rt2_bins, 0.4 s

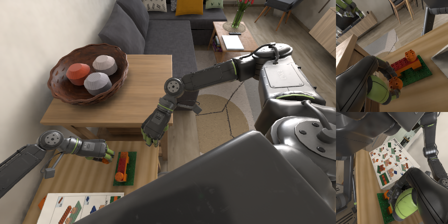R 255 -62 927, -21 26 -94, -48 82 33, 0, tips 21 44 80, 17 48 125, 6 43 74, -10 40 67, -22 39 60. L 334 163 799, -11 -4 -99, 33 94 -8, 24, tips 15 -25 124, 24 -65 125, 6 -64 125, -10 -43 56, -22 -42 51. Base. Head -26 58. Camera 85 -30 1424, 48 -23 -85, -44 -90 0

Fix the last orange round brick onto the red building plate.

0 128 127 128 128 128 128 255 128 128 128 128 128 128 128 128 128 128 128 128 128 128 128 98 85 135 140 124 109 230 128 128 128 128 128 128 128 128 128 128 128 128 128 128 128 128 128 128 128 128
